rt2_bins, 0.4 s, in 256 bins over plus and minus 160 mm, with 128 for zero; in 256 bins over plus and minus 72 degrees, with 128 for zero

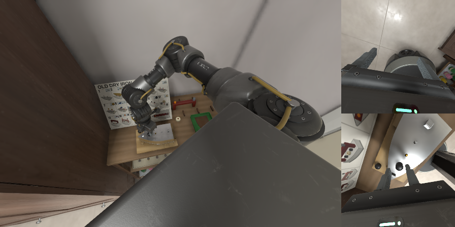R 427 -146 900, 0 0 -100, -96 -28 0, 38. L -58 453 487, 0 0 -100, 93 -36 0, 110. Base. Head -40 55. Camera 105 -46 1526, 44 -37 -82, -64 -77 0

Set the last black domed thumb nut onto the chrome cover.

0 169 143 137 128 128 203 166 128 128 128 128 128 128 0 128 128 128 128 128
